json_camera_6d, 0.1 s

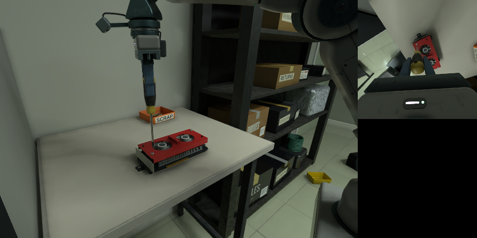R -75 -74 466, 1 94 35, -27 -33 90, 31. Base. Camera 332, 0 -94 -35
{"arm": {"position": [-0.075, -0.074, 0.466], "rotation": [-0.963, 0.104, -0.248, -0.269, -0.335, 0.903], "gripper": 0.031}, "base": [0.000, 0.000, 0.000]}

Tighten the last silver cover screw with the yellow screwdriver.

{"arm": {"position": [-0.064, -0.084, 0.477], "rotation": [-0.731, 0.245, -0.636, -0.682, -0.248, 0.688], "gripper": 0.000}, "base": [0.000, 0.000, 0.000]}
